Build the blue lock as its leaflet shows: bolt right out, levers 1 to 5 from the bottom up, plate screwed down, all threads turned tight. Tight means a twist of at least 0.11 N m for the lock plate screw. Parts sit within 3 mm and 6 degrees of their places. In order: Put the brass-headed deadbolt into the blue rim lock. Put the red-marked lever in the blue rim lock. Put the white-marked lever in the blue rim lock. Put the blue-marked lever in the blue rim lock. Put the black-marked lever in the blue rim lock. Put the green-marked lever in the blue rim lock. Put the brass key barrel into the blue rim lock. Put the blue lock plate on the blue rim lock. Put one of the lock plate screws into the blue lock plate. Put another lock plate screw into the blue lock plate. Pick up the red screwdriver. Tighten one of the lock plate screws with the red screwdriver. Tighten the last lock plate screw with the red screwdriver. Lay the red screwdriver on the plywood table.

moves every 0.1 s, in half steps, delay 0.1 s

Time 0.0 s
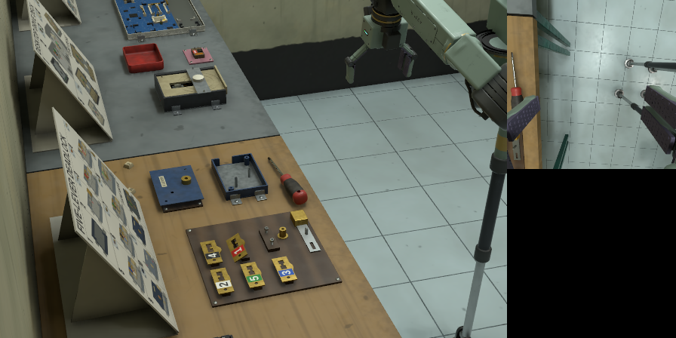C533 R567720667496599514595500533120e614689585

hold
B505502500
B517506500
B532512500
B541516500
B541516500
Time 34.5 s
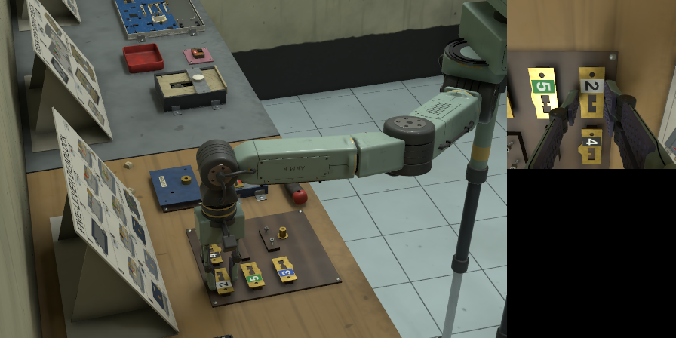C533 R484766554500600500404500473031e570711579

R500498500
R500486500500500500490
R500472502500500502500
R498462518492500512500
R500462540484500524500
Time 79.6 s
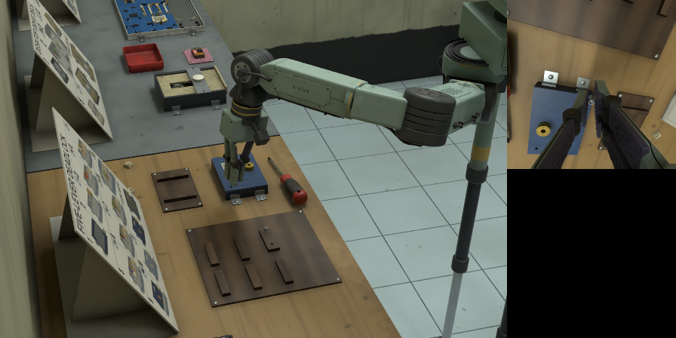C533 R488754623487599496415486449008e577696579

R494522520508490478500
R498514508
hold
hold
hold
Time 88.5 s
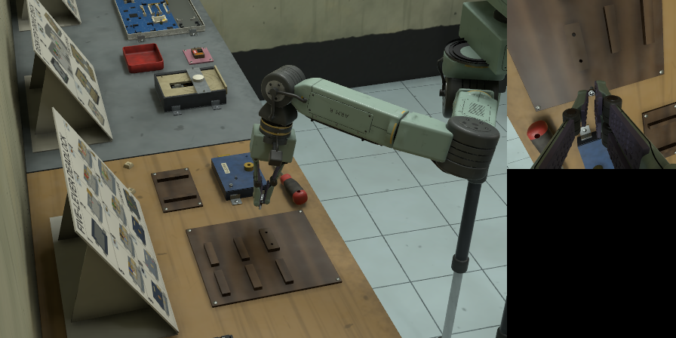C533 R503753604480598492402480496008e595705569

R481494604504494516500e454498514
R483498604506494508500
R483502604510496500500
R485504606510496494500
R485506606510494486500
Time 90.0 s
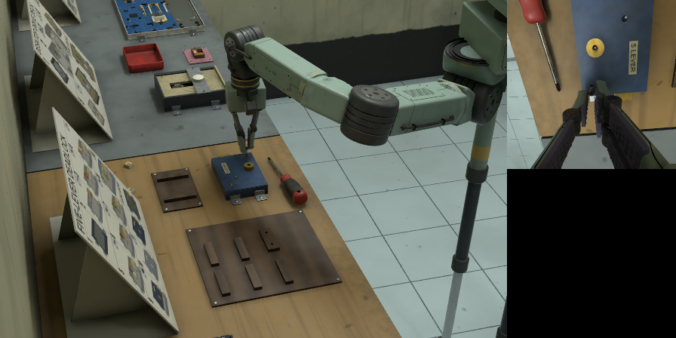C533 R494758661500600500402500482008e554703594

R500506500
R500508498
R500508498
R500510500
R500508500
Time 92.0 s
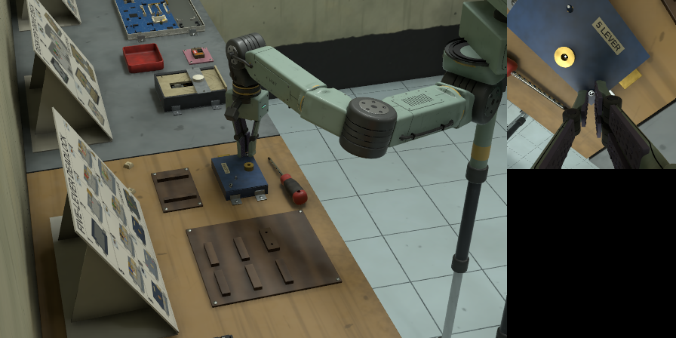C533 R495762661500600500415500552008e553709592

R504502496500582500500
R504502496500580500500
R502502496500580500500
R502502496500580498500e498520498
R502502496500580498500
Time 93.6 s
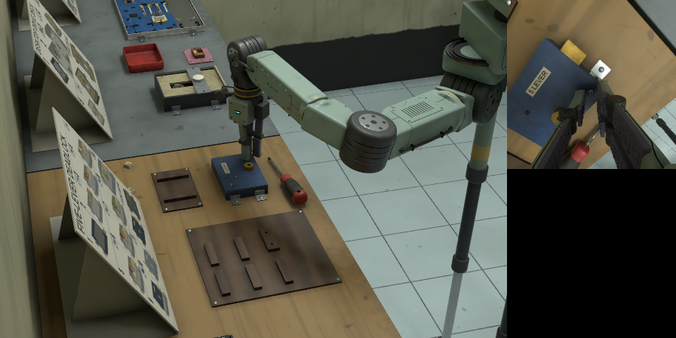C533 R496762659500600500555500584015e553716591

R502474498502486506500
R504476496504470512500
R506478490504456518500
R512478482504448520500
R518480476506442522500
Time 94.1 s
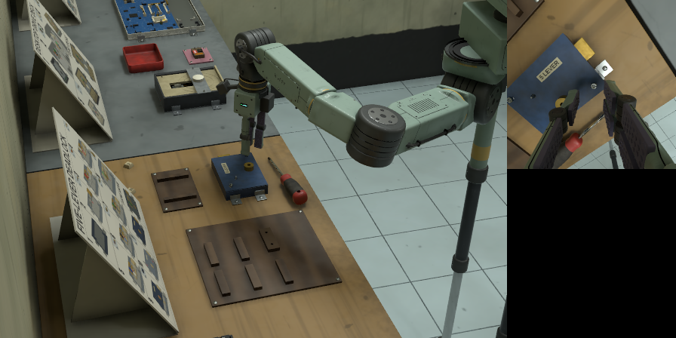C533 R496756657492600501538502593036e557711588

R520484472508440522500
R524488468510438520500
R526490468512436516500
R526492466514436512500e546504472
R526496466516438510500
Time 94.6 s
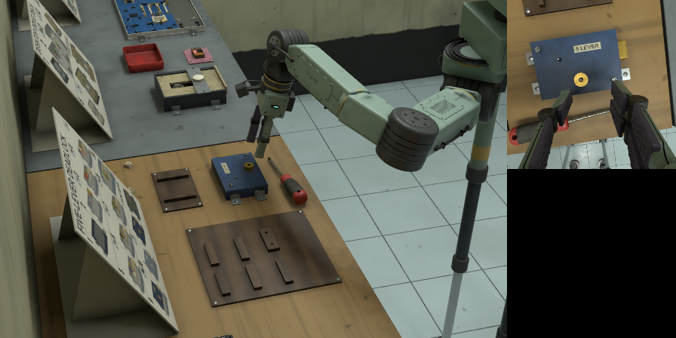C533 R502752650473596499482497598050e571708579

R526498466516436506500
R528498466518434502500
R528500466520436500500
R528502466522436500500
R528502468524438496500
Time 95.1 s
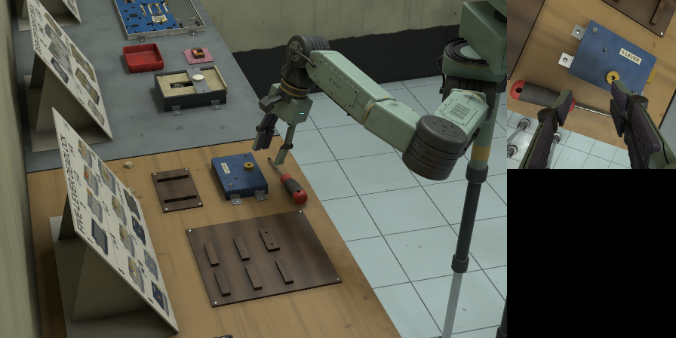C533 R509752641469595497432481571050e583709573

R526504470526442494500
R526504468532442492500
R526506470534444488500
R524506474536448484500
R522510478538452484500e546546486
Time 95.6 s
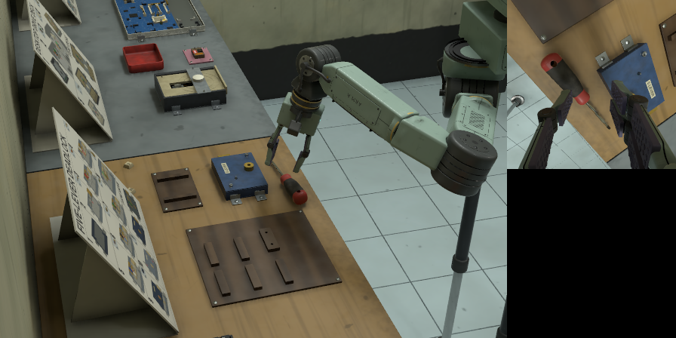C533 R516752632475596507405474519050e595714568

R518510480536460484500e540544490
R514512484532464484500e530542494
R510512490528470484500e522532496
R508514494526474484500e518532498
R504512496522480488500
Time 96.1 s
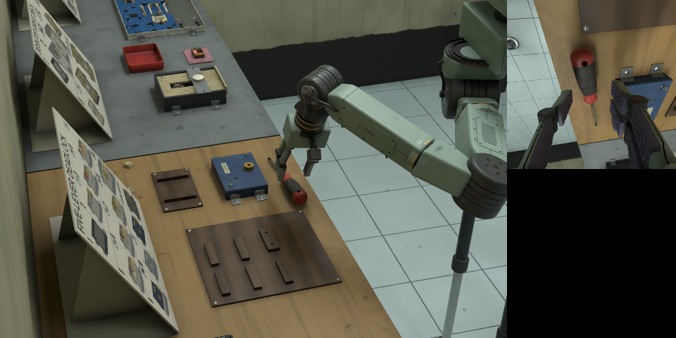C533 R521755628482594529403489477050e605725565

R502510498518486490500
R502506500510492494500
hold
hold
hold
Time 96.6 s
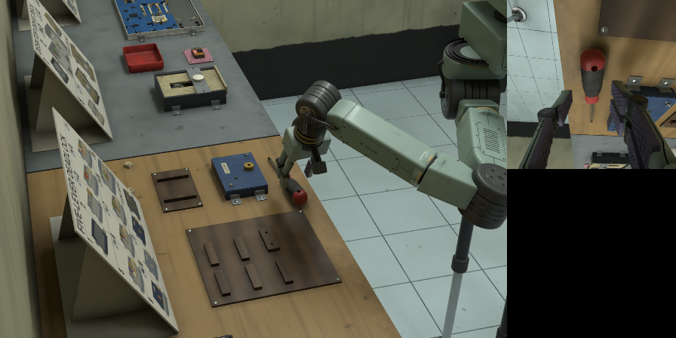C533 R521757627485591539406500465050e607730565

R500520500500500500496
R500540500
R500544500
R500538500500502500500
R500522500
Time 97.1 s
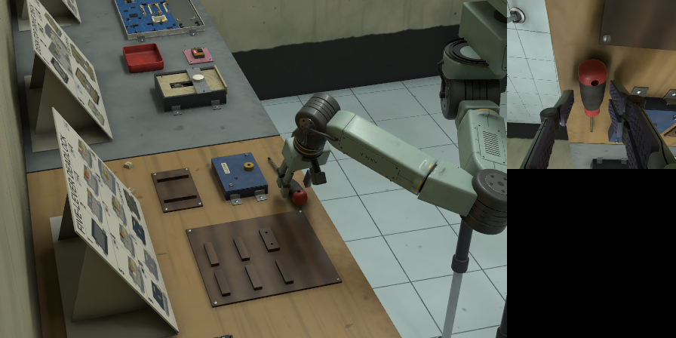C533 R521765627485591539406500465046e608733565

hold
hold
R500498500500500500483
hold
hold
hold
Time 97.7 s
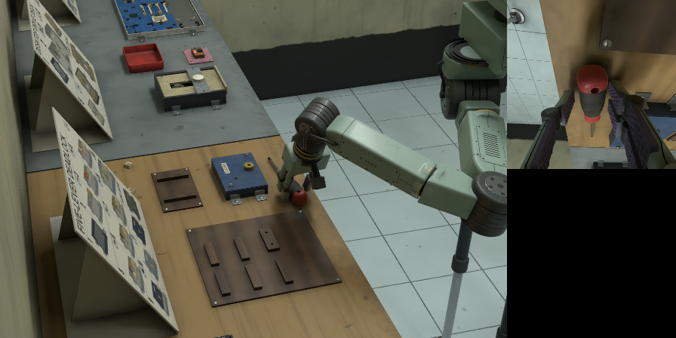C533 R521766627486591540406500466038e609734565

hold
hold
R500498500500500500494
R500488500
R498470500498500502500
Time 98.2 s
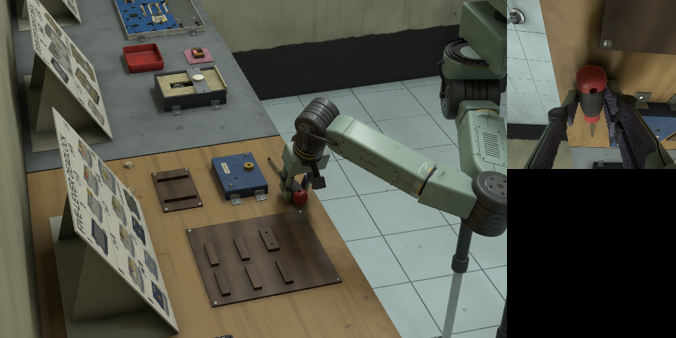C533 R521766627486591540406500466033e609734565

R488448496490508506500
R478432490482516510500
R470430486476520514500
R466434484474522516500
R464444482474522516500e464452510
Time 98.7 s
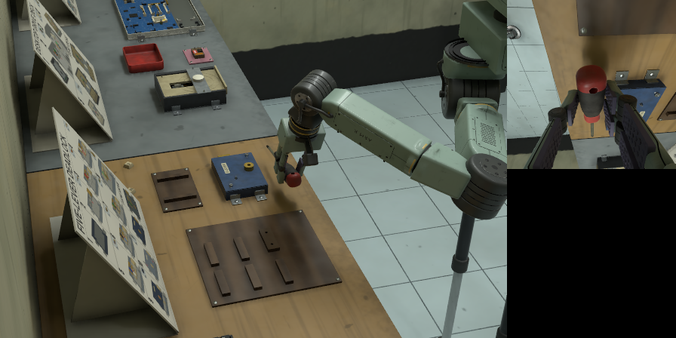C533 R517753625483594530404490475033e603723565

R462450482472522516500e466460510
R462456484472522516500e468460512
R462460486472524514500
R462464486472522514500
R462464488472522514500
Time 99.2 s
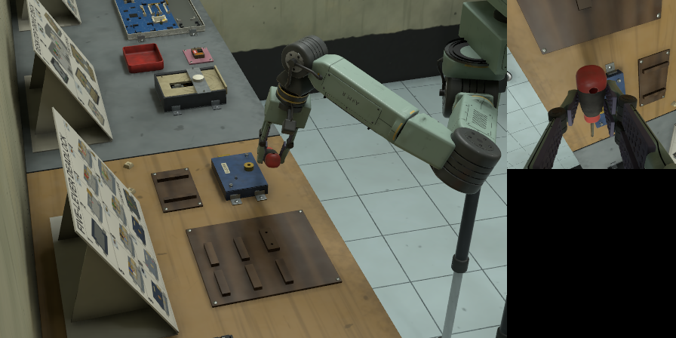C533 R508740621474596511403474501033e594711568

R466466492472524514500
R466466494472524514500
R468470494474524516500
R470470496474524516500
R472472500474524514500
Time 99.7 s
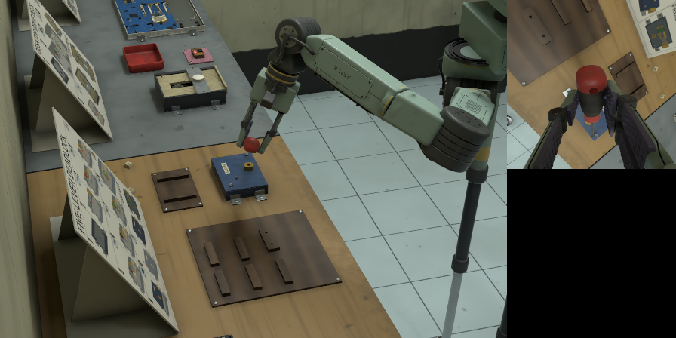C533 R498731619463592493410466529033e590702571

R474472502472524514500
R476474504472524514500
R478476504474524514500
R480480506474524514500
R482480508472524514500
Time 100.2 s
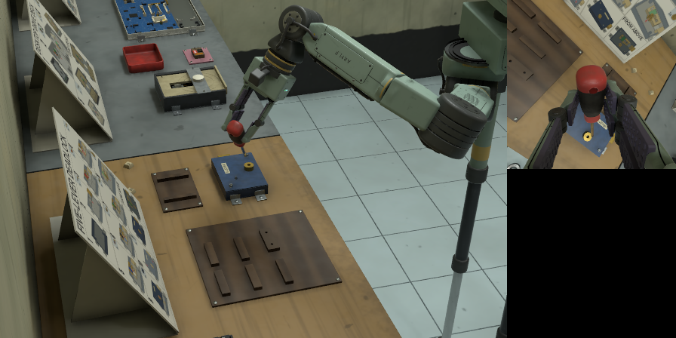C533 R491724619449584481424466556033e588697574

R486482510472522514500
R488484512472522514500
R490488516470522514500
R494492518472520514500
R496496520470520514500
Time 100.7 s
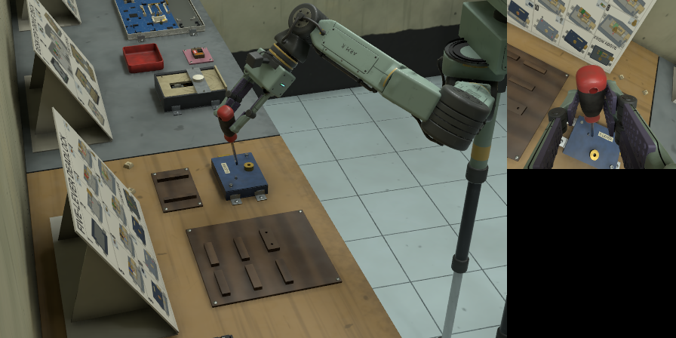C533 R487720622434570473442475578033e589693575

R500500522470520512500
R504508526470520512500e490520496
R506512528472520512500e486534492
R506516526476518510500
R508516524480514508500
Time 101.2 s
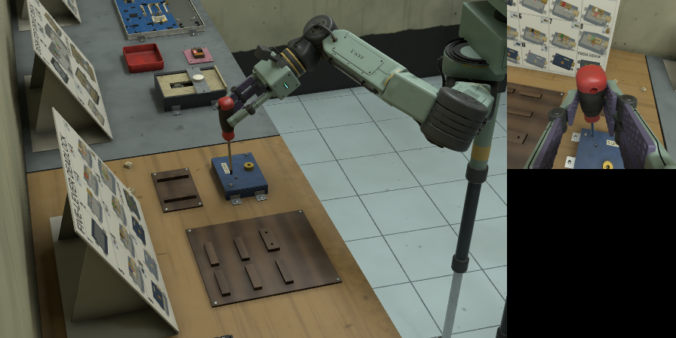C533 R488721629421553469459493591033e588695574

R506510514488508504500
hold
R500500500
hold
R500500498
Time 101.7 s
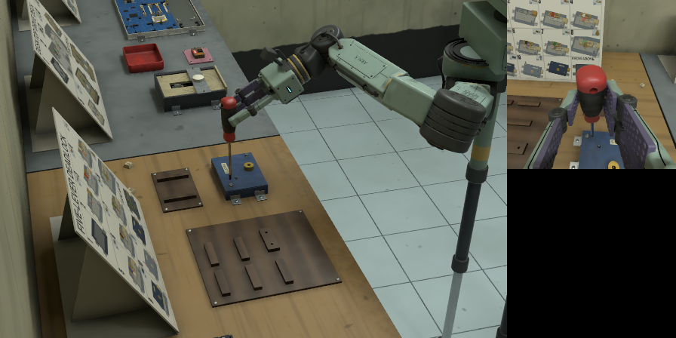C533 R489723632417547470466500594033e588695574

R502504486
R502506476500500502500
R502508482
R500508494
R500510500
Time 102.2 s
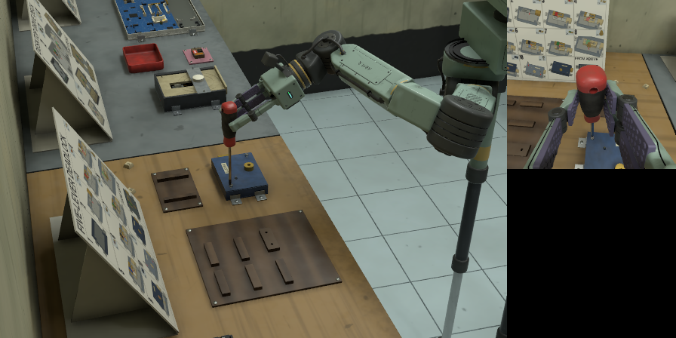C533 R489724628417547470466500594033e591697573

R500512500500500496500
R498512500504500486500
R498510500510498472500
R498510500514498462500
R496510500514500460500
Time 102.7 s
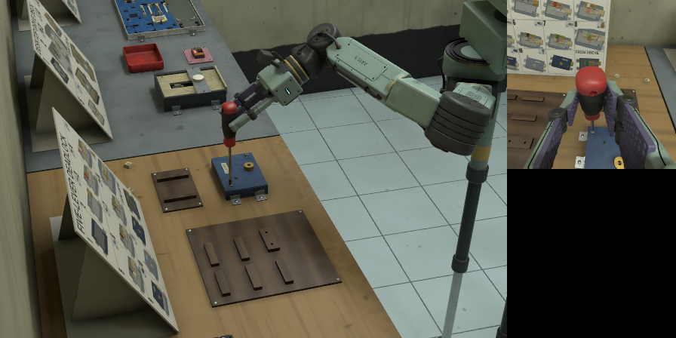C533 R489724628423556471465500594033e590696573

R496506500514502462500
R498506500516500462500
R498504500516500462500
R496504502516500462500
R496506502516500462500
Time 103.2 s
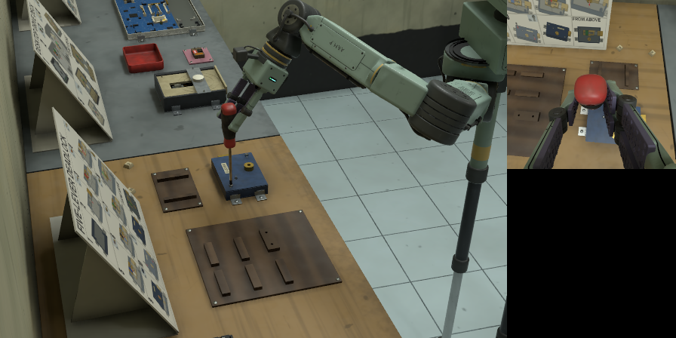C533 R488723628447582480465500594032e584693577

R498506500514500464500
R498506498514500462500
R498508498514500462500
R496508500514500460500
R496508500514500460500
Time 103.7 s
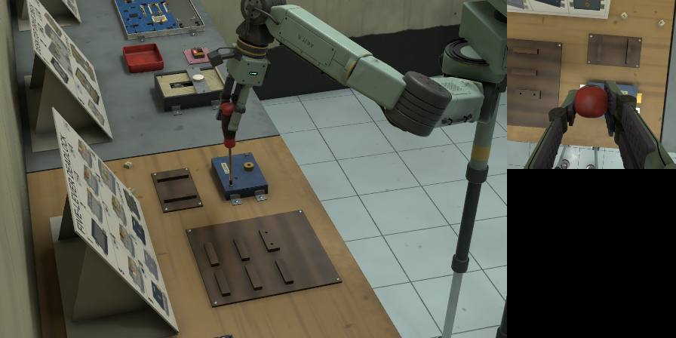C533 R487723628475597492465499594032e574691583

R496508500512500464500
R498508500510500468490
R500508500506500480500
hold
hold
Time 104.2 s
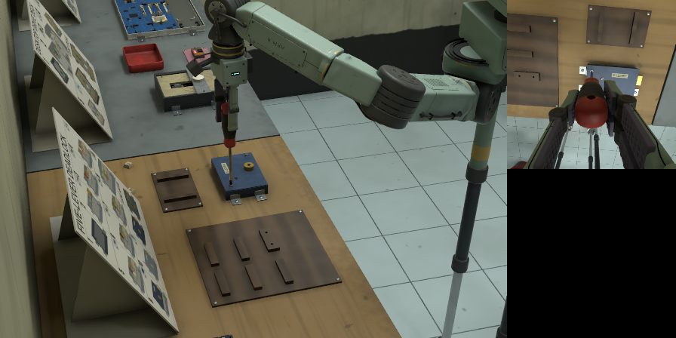C533 R486723628499600500465500594031e563692590

R500508500500508498500
R500508500500544498500
R498508500500584498500
R498508500500604498500e498500502
R498508500500606498500e498498502
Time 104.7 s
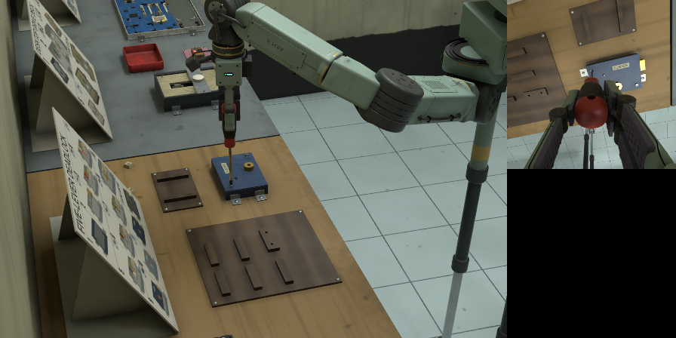C533 R486723628499600500505500600031e562693590

R500508500500610498500
R500508500500608498500e498502500
R500508500500608498500e502498500
R500508500500602498500
R498508500500564498500
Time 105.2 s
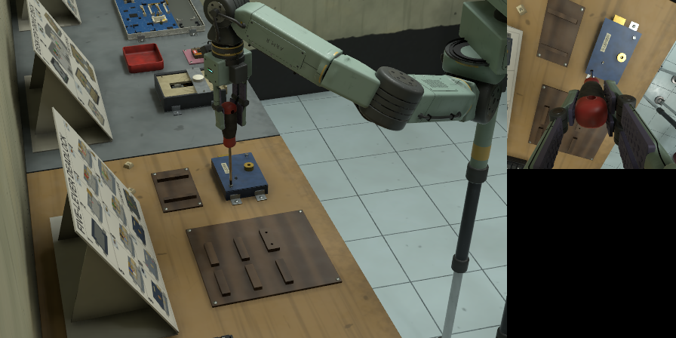C533 R486723628499600500585501552031e562692590

R498508500500526498500
R500508500
hold
R500508500500508500500
R500506500500544498500e502492502
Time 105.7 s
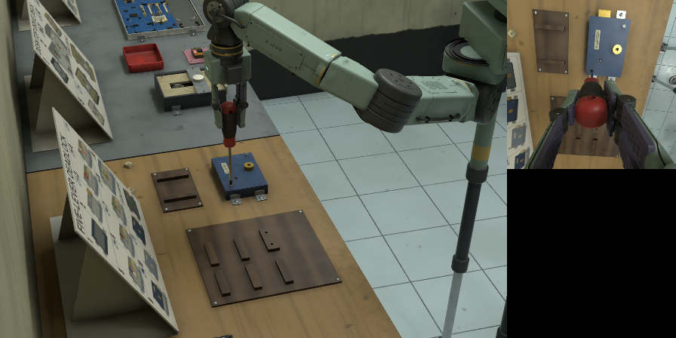C533 R486723628499600500594500534031e562694590

R500506500500584498500e504490502
R500504500500606500500
R500504502500612500500e494508500
R500502502500612500500e500496502
R502502502500612500500
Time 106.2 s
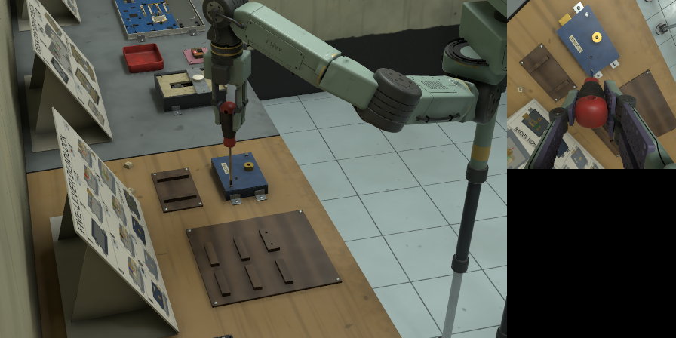C533 R486723628500600500590500457031e562693590

R502502500500612500500e500504498
R500502500500610500500e502494500
R500502500500610500500
R500500500500600500500
R500498500500558500500
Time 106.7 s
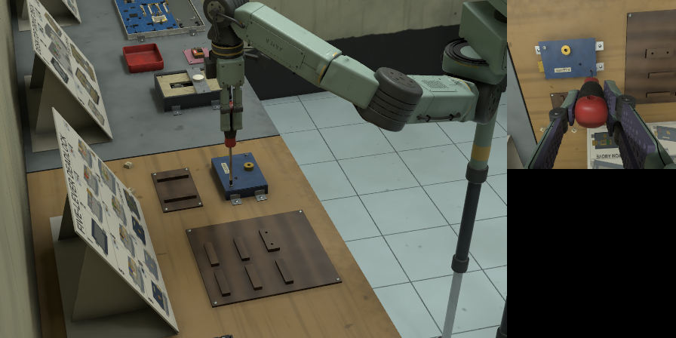C533 R486723628500600500512500401031e562693590

R500496500500508500500
R500496500500452500500
R500496500500410500500
R500498500500390500500e512472504
R498500500500384500500
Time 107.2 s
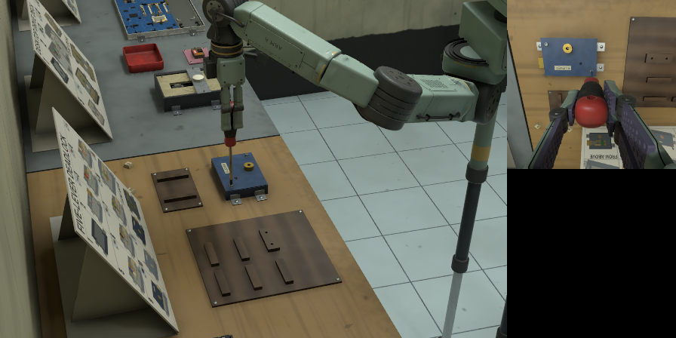C533 R486722628500600500538500408031e562692591

R498500500500384500500
R498500500500386500500e504486504
R500498500498388500500
R500500500500384500500
R500500500500386500500
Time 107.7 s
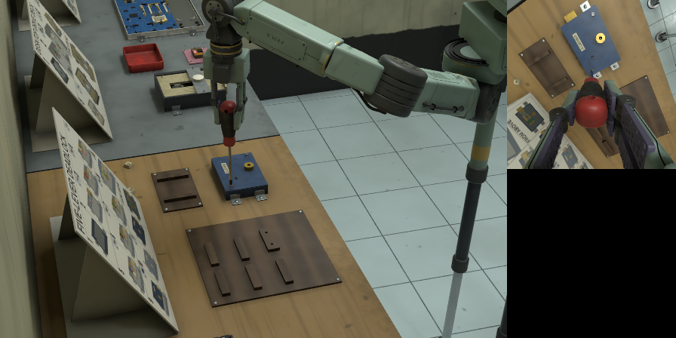C533 R486722628500600500599500488031e564687592

R500498498500388500500
R500498498500386500500e502494502
R500500498500384500500
R500500500500388500500e498506498
R500498500498386500500
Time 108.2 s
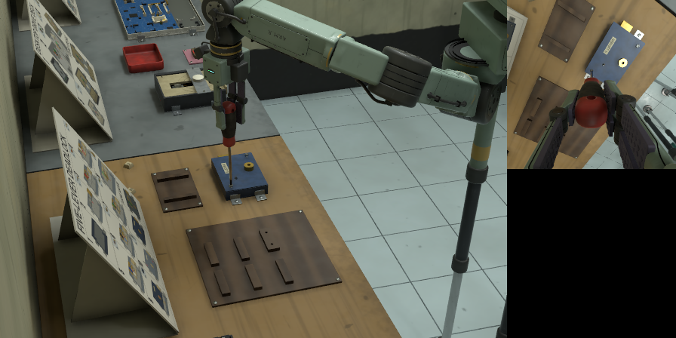C533 R486723628500600500561500579031e566683593

R500500500498384500500e502498500
R502500498500386500500e500506496
R502500498500386500500e500508494
R502500500500384500500e502498500
R502500502498386500500e500500500
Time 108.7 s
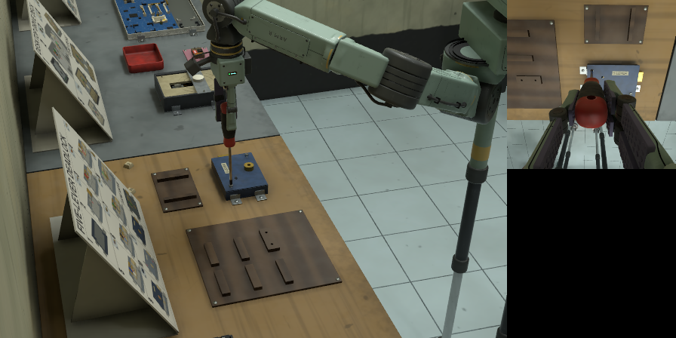C533 R486722628500600500462500592031e566683592

R502500500500386500500
R500500500500384500500e498504498
R500498500500390500500
R500502502500416500500
R502506500500444500500e500504498
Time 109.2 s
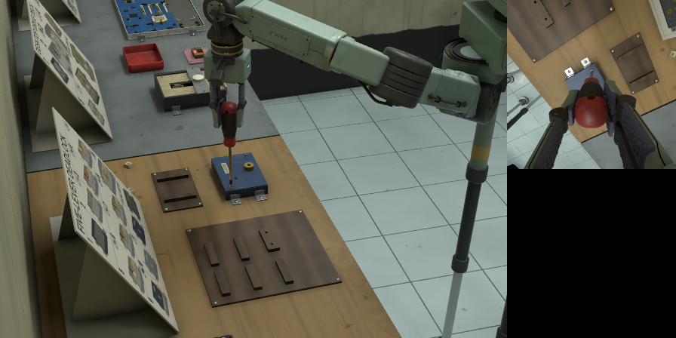C533 R486722628500600500402500518031e566683593

R500504500500472500500
hold
R500502500
hold
R500502500500508500500
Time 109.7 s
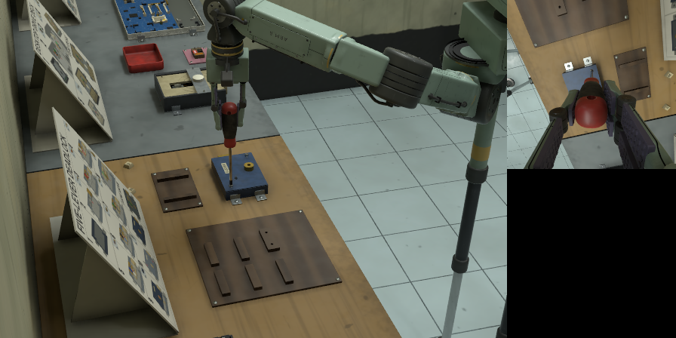C533 R486723628500600500400500499031e566683592

R500502500500546498500
R498504500500590498500
R500504498502610500500
R500504498502614500500
R498504500500614500500
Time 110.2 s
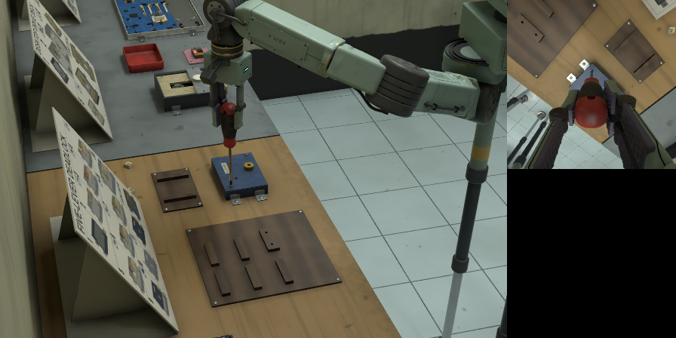C533 R486723628500600500419500559031e565687591

R498504500500616498500
R498504500500616498500
R498504500502618500500
R498504500500618500500e498506498
R498504500500618500500
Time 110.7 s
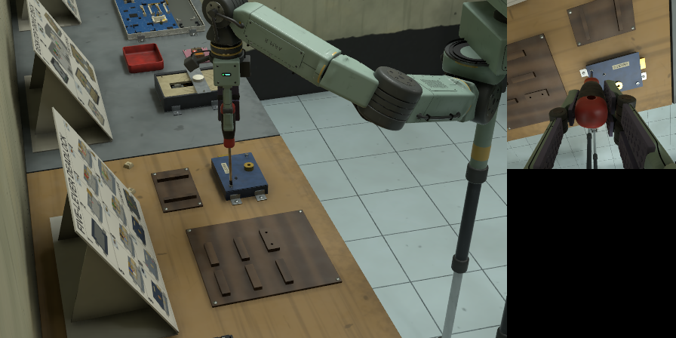C533 R486723628500600500511500599031e562693591

R498504502500614500500
R498504500500616500500e500500500
R500504502502616500500
R500504502502614500500
R500504502500618500500e502494502
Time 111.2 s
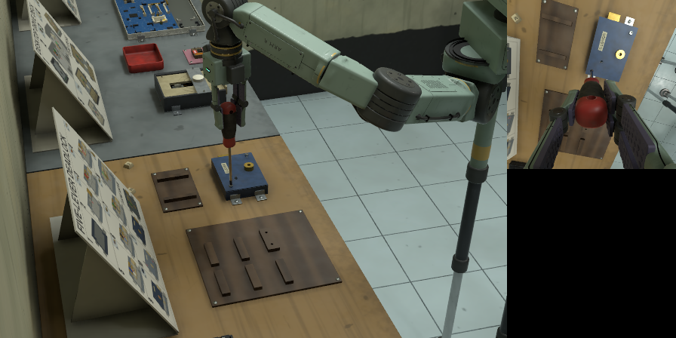C533 R486723628500600500592500540031e561693590

R498504502500614500500
R500504502502616500500
R500504502500616500500e502496500
R500504502502616500500
R500504500502614500500e502504496
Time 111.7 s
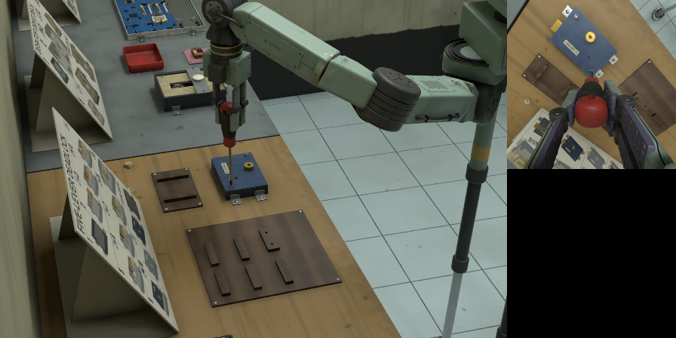C533 R486723628500600500581500441031e561693591

R500502500502614500500e504496498
R500500500502608500500
R500498502500562500500e504496500
R500496502500510500500
R500496502500452500500
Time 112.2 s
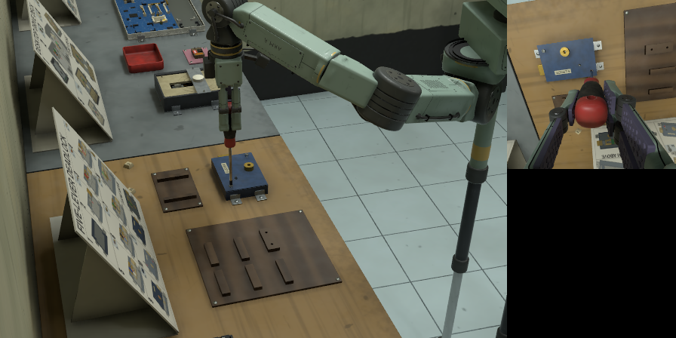C533 R486723628500600500514500401031e562693591

R500496500500408500500
R498498500500390500500
R498498500500388502500
R500500498500386502500e506490500
R500500498500386500500
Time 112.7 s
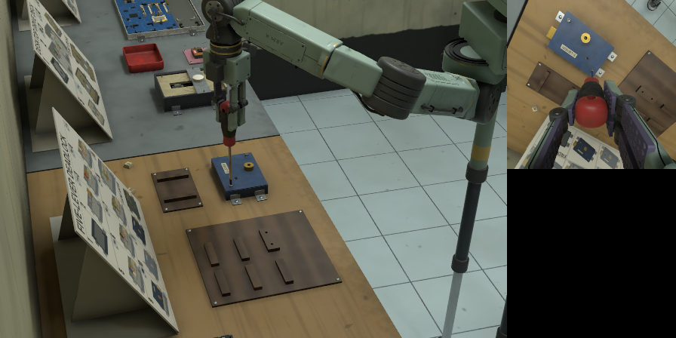C533 R486722628500600500584500446031e564688592

R498500500500386500500
R498498500500386500500
R500498500500386502500e508484504
R500500498500386500500e504494502
R500500498500388500500e502496500
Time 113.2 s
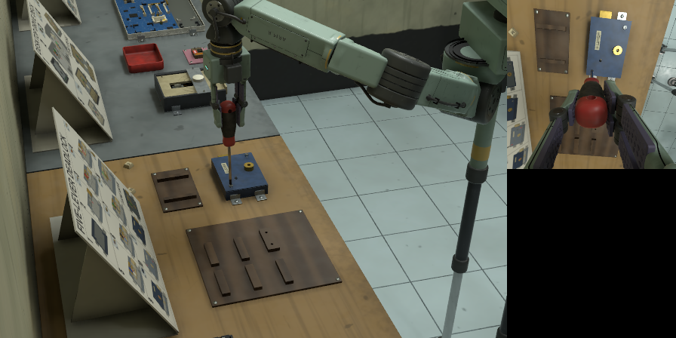C533 R486722628500600500584500555031e566684593

R500500498500386500500e498502498
R502500500500388500500
R502500500500384500500e498504498
R500498500498386500500
R500500498500386500500e498502500
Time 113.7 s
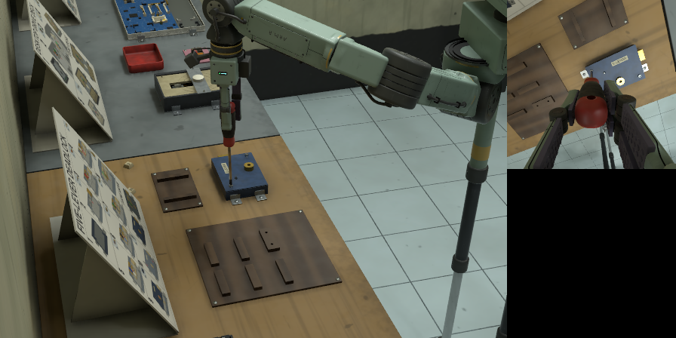C533 R486722628500600500505500600031e566683593

R502500500500386500500e500500500
R502500500500384500500e502498500
R502500500500384500500e502496500
R502500500500386500500e498506498
R500500500500386500500
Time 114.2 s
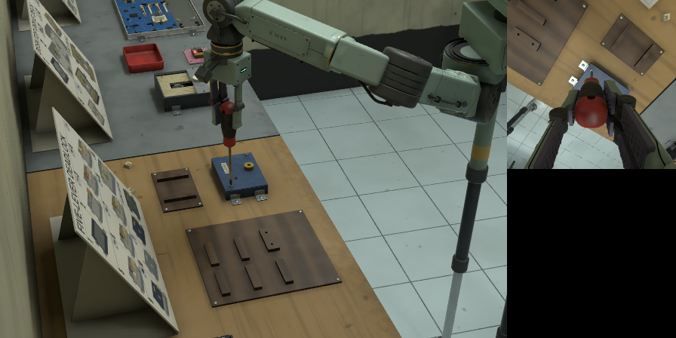C533 R486723628500600500416500554031e566683593

R500500500500392500500e496504500
R500502502500416500500e496510496
R500506502500446500500
R500506500500472500500
hold
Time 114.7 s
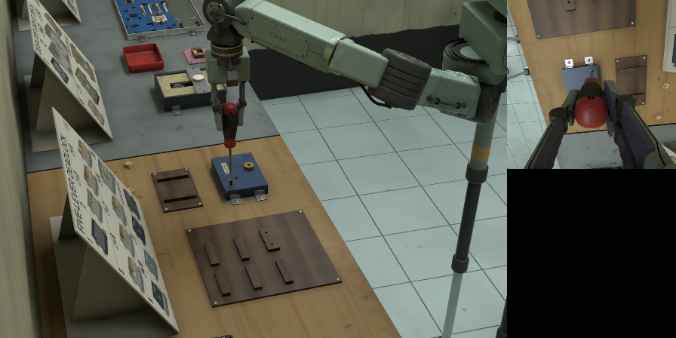C533 R486723628500600500402500483031e566684592

hold
R500502500500548500500
R500502500500594500500
R498502500500614500500
R498502498502614500500
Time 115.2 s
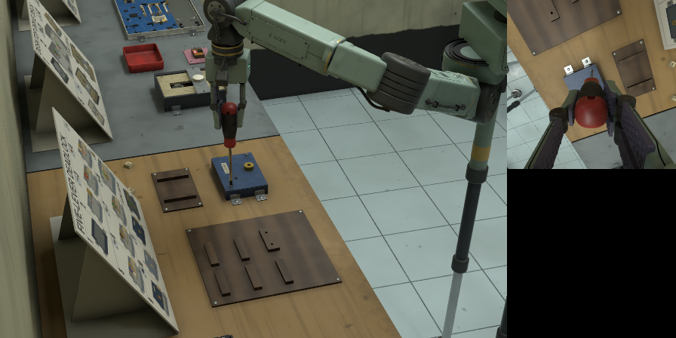C533 R486723628500600499403500522031e565685592

R498502498502618500500
R498502500500616500500
R498502500500618500500
R498502500500618500500
R500502500502614500500e498506498
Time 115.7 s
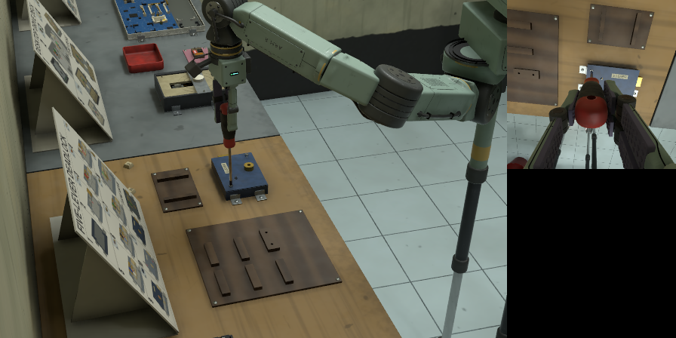C533 R486723628500600500473500596031e562692591

R500502500502612500500
R500502500500612500500e498506498
R498502502500614500500e502496500
R498502502500616500500
R498502502500616500500e498504500
